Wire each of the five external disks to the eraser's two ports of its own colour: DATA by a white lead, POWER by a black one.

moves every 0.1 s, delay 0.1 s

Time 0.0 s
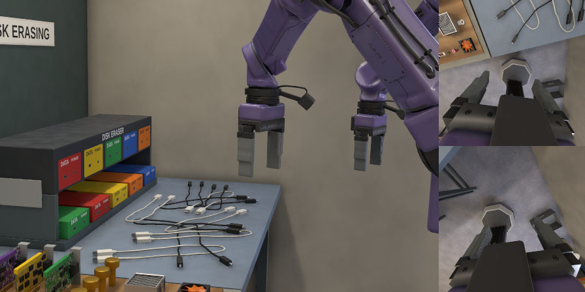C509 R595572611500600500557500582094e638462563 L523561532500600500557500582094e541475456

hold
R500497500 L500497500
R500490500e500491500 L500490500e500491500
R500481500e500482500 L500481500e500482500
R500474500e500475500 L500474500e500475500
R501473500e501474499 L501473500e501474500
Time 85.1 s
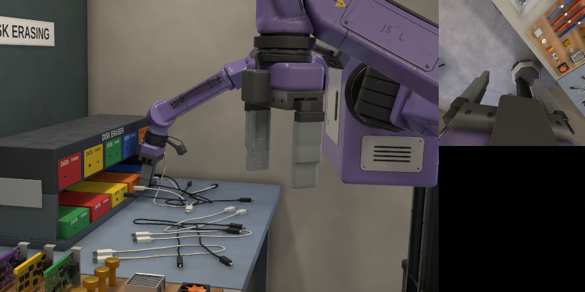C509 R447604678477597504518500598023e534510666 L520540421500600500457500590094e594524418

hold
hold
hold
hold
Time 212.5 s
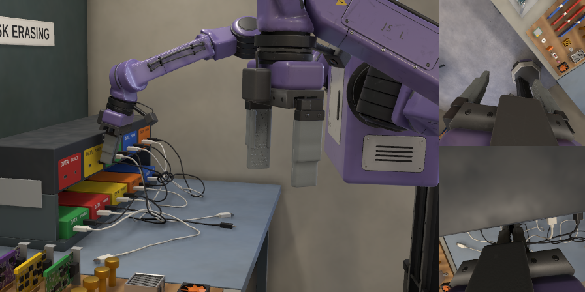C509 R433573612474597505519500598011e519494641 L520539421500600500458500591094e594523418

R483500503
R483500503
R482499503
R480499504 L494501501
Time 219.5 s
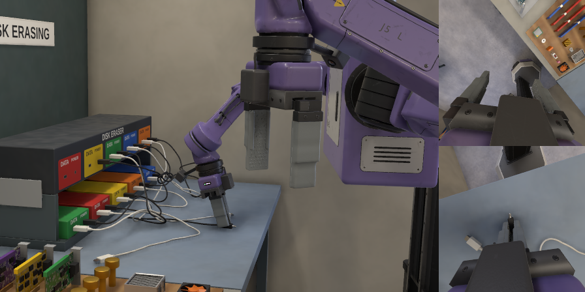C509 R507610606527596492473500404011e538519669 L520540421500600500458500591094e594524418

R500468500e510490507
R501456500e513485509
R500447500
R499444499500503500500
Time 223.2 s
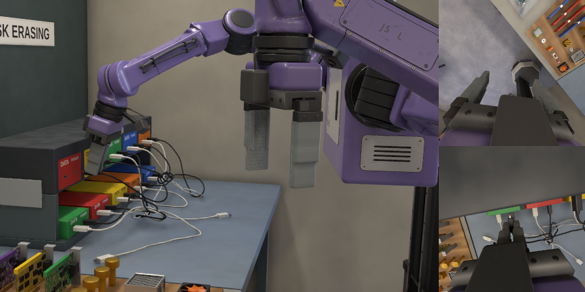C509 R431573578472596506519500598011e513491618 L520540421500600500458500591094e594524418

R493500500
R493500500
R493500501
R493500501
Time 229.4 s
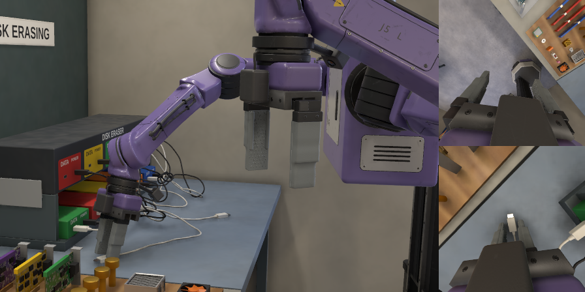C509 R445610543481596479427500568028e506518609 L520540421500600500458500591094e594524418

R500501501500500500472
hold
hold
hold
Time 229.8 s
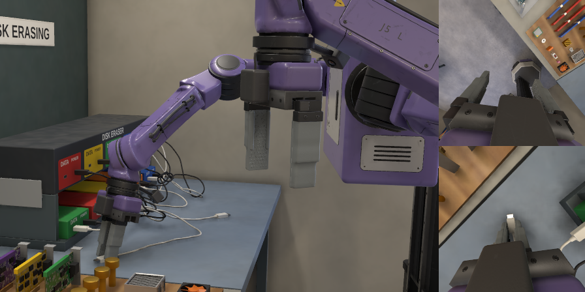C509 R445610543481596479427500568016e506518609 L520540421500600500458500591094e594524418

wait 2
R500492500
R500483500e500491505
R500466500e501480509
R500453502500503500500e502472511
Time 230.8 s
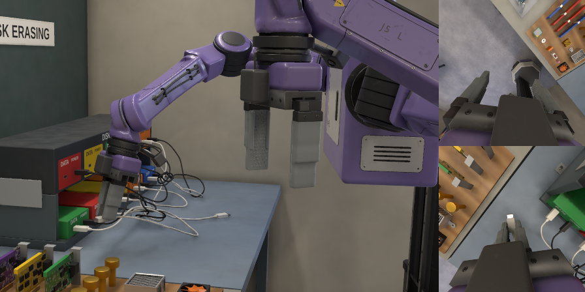C509 R444587545477596483440500580016e508504613 L520540421500600500458500591094e594524418

R485458530500547500500e512464492
R482470536501547500500e510475491
R477485537501542500500
R474494534500534500500
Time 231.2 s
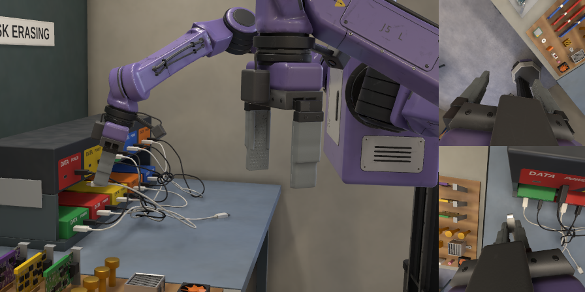C509 R439573556472596498493500600016e512491611 L520540420500600500458500591094e594524418

R473501525500522500500
R474503516500511500500
R482503507
R490501503
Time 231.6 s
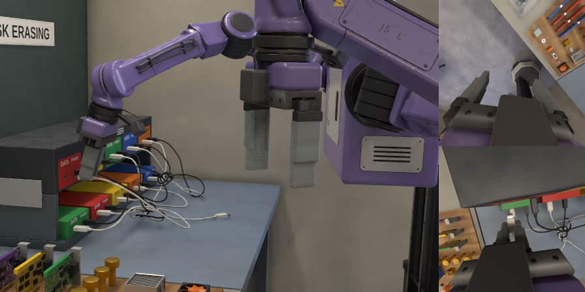C509 R430573565473596505519500598016e511493607 L520540421500600500458500591094e594524418

hold
R499500500
hold
hold
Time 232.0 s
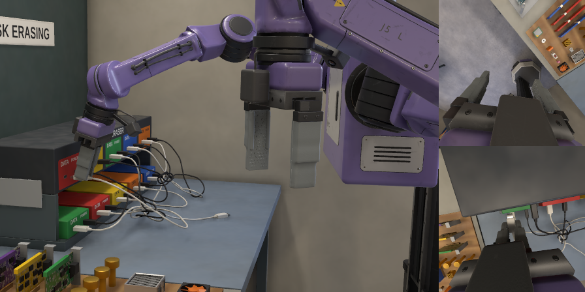C509 R428573566472596506519500598016e511495607 L520540421500600500458500591094e594524418

hold
hold
R498499500
R496499500
R494500500
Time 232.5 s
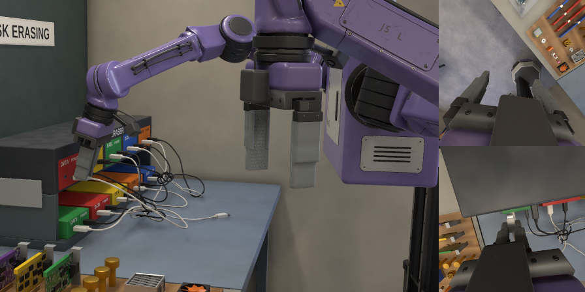C509 R428573565472596506519500598016e510495606 L520540421500600500458500591094e594524418

R493500501
R493500501
R493499502
R494500501
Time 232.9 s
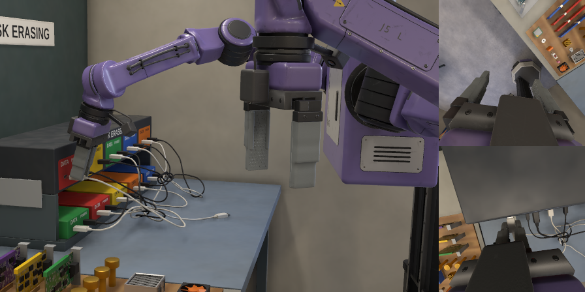C509 R426573566473596506519500598016e510497605 L520540421500600500458500591094e594524418

R493500502
R493500501
R491500502
R490500502
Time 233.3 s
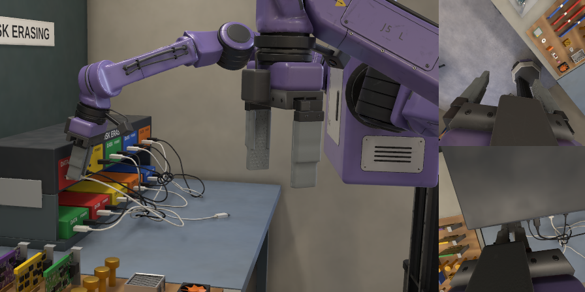C509 R424573566473596505519500598016e509500604 L520540421500600500458500591094e594524418

R489500503
R488500503
R487500503
R485500503
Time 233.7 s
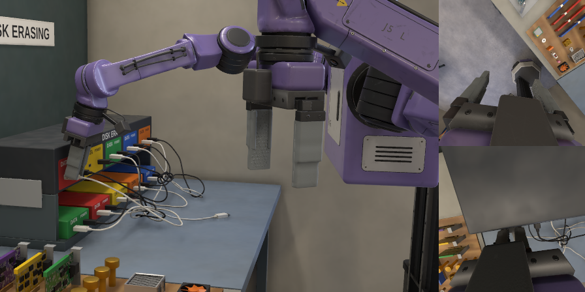C509 R423573566474596505518500598016e509502602 L521539420500600500458500591094e594524418

R483500504
R480500504
R478500505
R494504500500500499500
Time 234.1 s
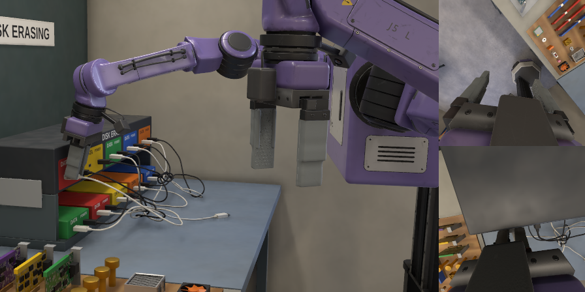C509 R423573566476597505518499598016e508506600 L522539420499600500458500591094e594524418

R494505500500500500500
hold
hold
hold
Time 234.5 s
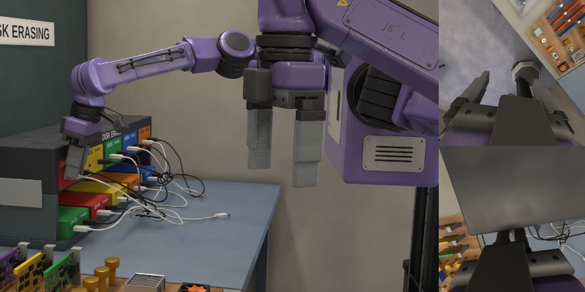C509 R423573566477597505518499598016e508505600 L520539421500600500458500591094e594524418

hold
R495505500500500501512
R497505500
hold
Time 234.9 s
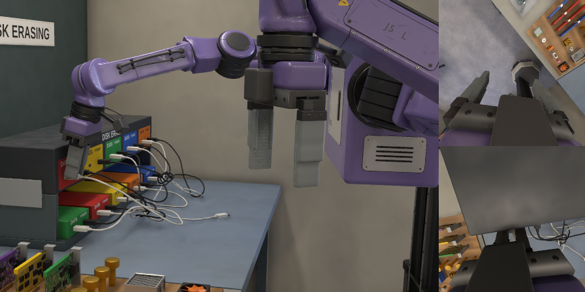C509 R423573566477597506518499598028e508505600 L521539421500600500458500591094e594524418

R502499500
hold
hold
hold
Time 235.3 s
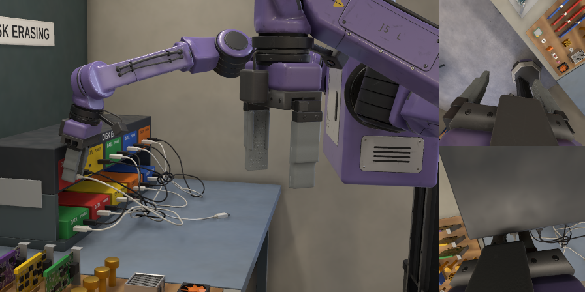C509 R422574566476597506518499598028e508504601 L520540420500600500458500591094e594524418

hold
hold
hold
hold
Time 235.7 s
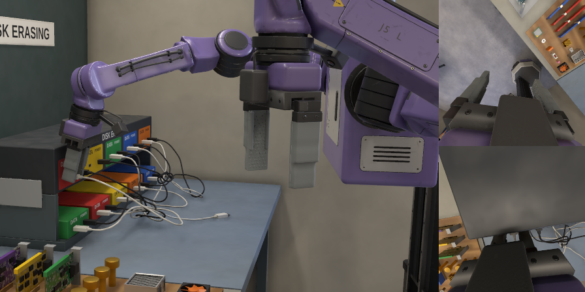C509 R422574566476597506518499598028e508504601 L520540421500600500458500591094e594524418

hold
R501493500
R504486500500499499500
R512478503500492500500
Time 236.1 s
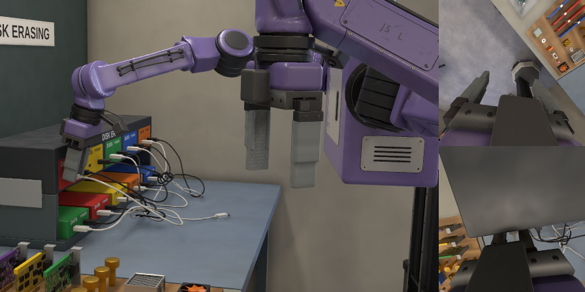C509 R423573566476597506518499598028e509503601 L520540421500600500458500591094e594524418

R522476508500484500500
R532485515499472500500
R540499521499463500500e513474562
R543509525499456500500e514487569
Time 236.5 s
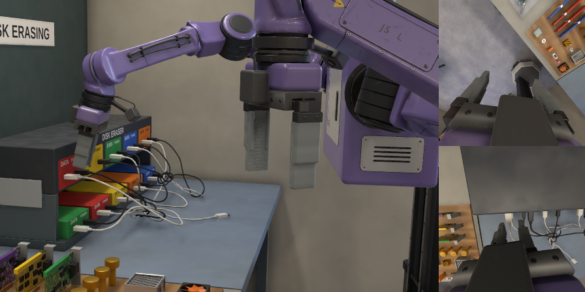C509 R429566568475597501501499600028e511492611 L520540420500600500458500591094e594524418

R544512526499454500500e515499568
R543512526499453500500e516507563
R541514526500453500500e517515558
R538514526500453500500e516521552
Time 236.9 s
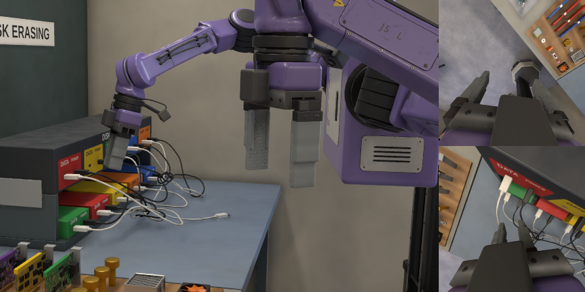C509 R444570577478597487449500586028e518490635 L520540421500600500458500591094e594524418

R534514527500453499500e516525546
R531514529500452499500
R529514529499452499500
R528514529499453499500
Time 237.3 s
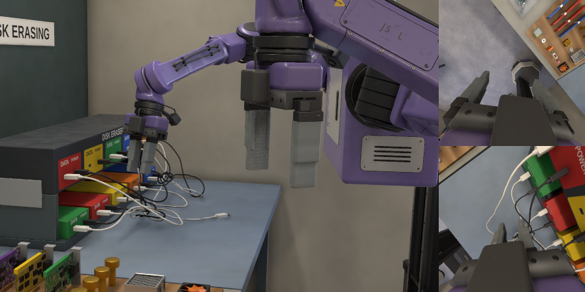C509 R457574586488597477410499543028e524497652 L520540421500600500458500591094e594524418

R528513529499453500500
R528513528500453500500e513520520
R528513528500453500500e512519517
R527513529500453499500e511516514
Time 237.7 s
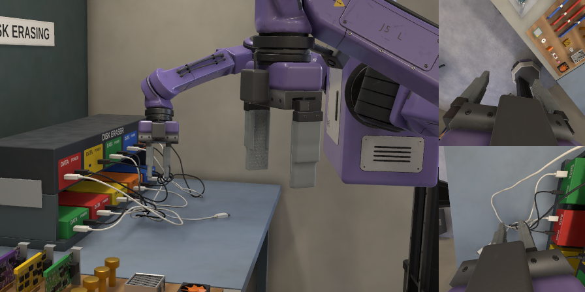C509 R468579596503596474401499486028e530505661 L520540421500600500458500591094e594524418

R527513529500453499500e510513512
R527513528500453499500
R528513528500454499500
R529513528500454499500
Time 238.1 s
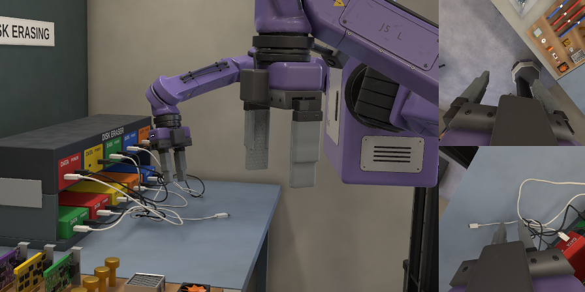C509 R478584606517596480425500434028e534510665 L520540421500600500458500591094e594524418

R530512528500453500500
R531513528500453500500e516511513
R532513528500453499500
R532513527500454499500
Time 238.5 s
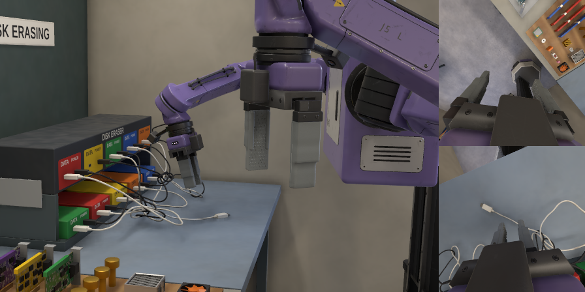C509 R489588616526596493474500404028e538513669 L520540421500600500458500591094e594524418

R532512526500456499500
R528511523500460500500
R524510520500466500500
R517512514500475499500
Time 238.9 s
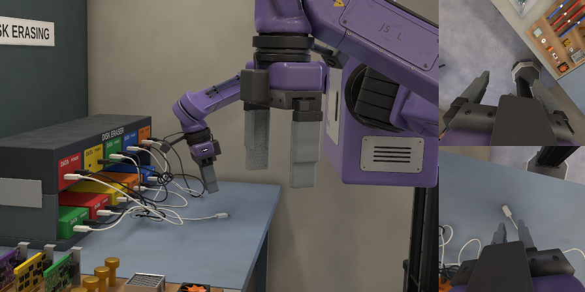C509 R500593625526596507528499404028e546516674 L520540421500600500458500591094e594524418

R511513509500485499500
R505510504500493499500
R502506502
hold
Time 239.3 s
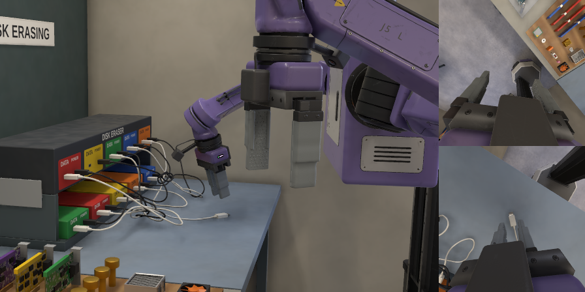C509 R505597629524596513550499413028e550518676 L520540421500600500458500591094e594524418

hold
hold
hold
R499506499501499501500
R499512499
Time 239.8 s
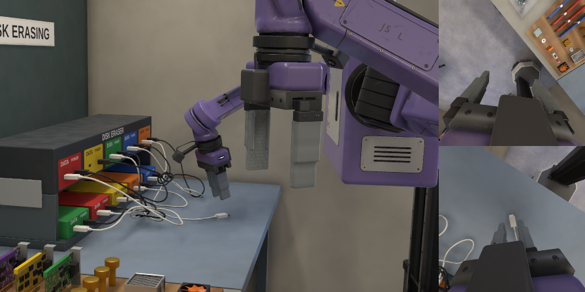C509 R505598629525596513550499414028e550518676 L520540421500600500458500591094e594524418

R499522498e495509497
R498527498e493512496
R499528499
R499522500
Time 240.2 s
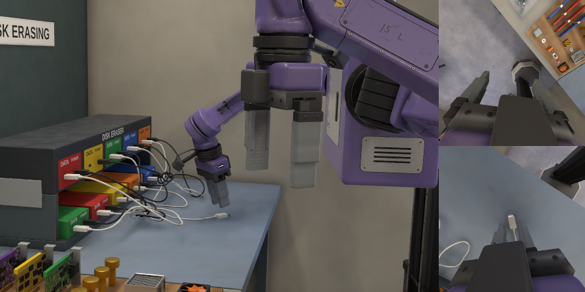C509 R505604628524596514551500414028e548521675 L520540421500600500458500591094e594524418

R500514500500499501500
R500507500
hold
R500501500500500500472
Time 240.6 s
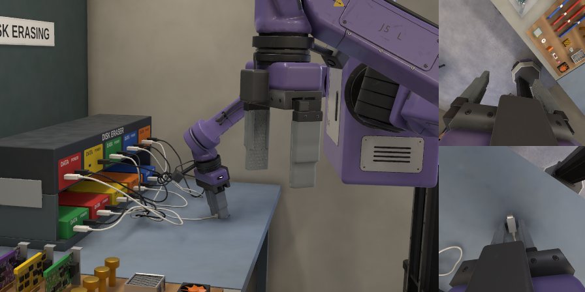C509 R504610628523596515552500414028e546523674 L520540421500600500458500591094e594524418

R500500500
hold
hold
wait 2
R500493500
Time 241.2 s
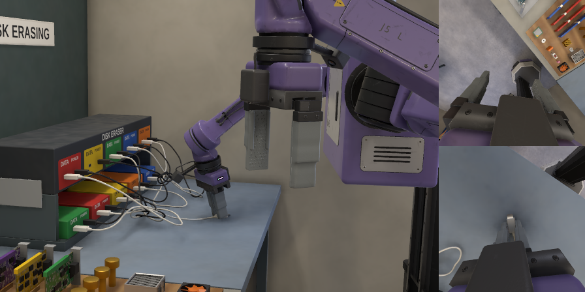C509 R505610628523596515552500414016e546523674 L520540421500600500458500591094e594524418

R500484500
R500469500
R500458500
R500448500
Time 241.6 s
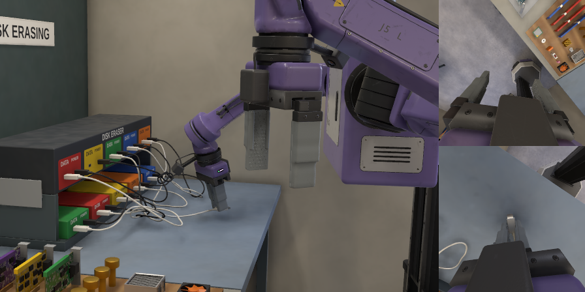C509 R504603628523596514552500414016e547521675 L520540421500600500458500591094e594524418

R499445499500502500500
R494449496500512499500e502485500
R487458493500524499500
R480471490500536499500
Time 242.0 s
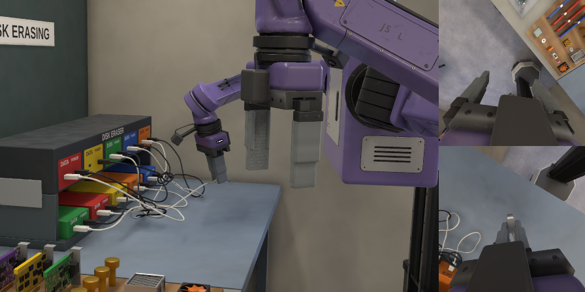C509 R503585627524596512545500411016e551515676 L520540421500600500458500591094e594524418

R476481488500542500500
R475488487500545500500
R475490486500546500500
R474490486500547500500e491495494
